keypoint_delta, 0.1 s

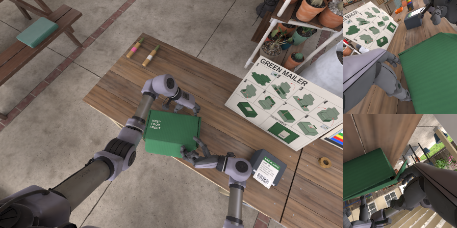R 80 696 129, -62 -10 78, -68 57 -47, 56, tips 15 12 124, 24 83 125, 5 83 125, -11 39 66, -27 38 59. L 72 741 294, -2 99 -14, -100 -1 7, 88, tips 15 5 125, 25 -98 126, 5 -99 126, -11 -40 66, -27 -38 59. Base. Camera 811, 0 93 36, 100 0 0

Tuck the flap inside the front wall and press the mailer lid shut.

R500500500503498502497503498t500499500i500500500m500500500r500500500l500500501 L500500500495500500504500499t501501500i500500499m500501500r500500500l500500500 B500500500
